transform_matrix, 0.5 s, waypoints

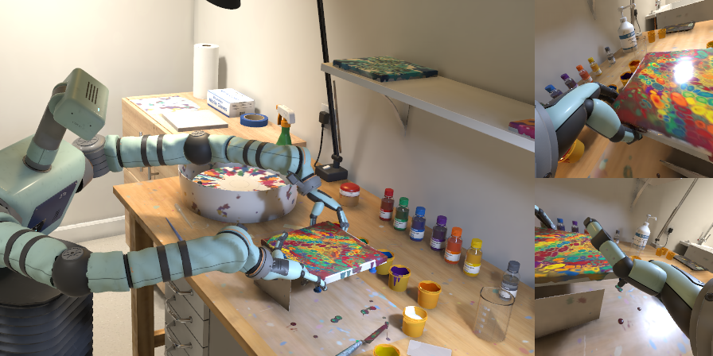R 825 -96 87, 7 56 -83, 98 11 16, 44, tips 99 28 39, 18 60 105, 4 107 101. L 853 151 92, 7 -45 -89, -99 -17 0, 48, tips 12 -9 105, 17 -70 106, 4 -70 105. Camera 1035 -1252 799, -22 90 -37, 96 26 6
right matrix: -0.175 0.982 0.072 0.825 0.825 0.106 0.555 -0.096 0.538 0.157 -0.828 0.087; gripper: 0.044; thumb: 0.099 0.028 0.039; index: 0.018 0.060 0.105; middle: 0.004 0.107 0.101
left matrix: 0.152 -0.986 0.074 0.853 -0.877 -0.169 -0.450 0.151 0.456 0.004 -0.890 0.092; gripper: 0.048; thumb: 0.012 -0.009 0.105; index: 0.017 -0.070 0.106; middle: 0.004 -0.070 0.105

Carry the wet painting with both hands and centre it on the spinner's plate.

right matrix: -0.177 0.981 0.073 0.825 0.825 0.108 0.555 -0.096 0.537 0.158 -0.829 0.123; gripper: 0.043; thumb: 0.099 0.028 0.040; index: 0.017 0.063 0.105; middle: 0.004 0.103 0.102
left matrix: 0.153 -0.985 0.075 0.854 -0.878 -0.170 -0.448 0.150 0.454 0.003 -0.891 0.129; thumb: 0.013 -0.009 0.104; index: 0.018 -0.069 0.105
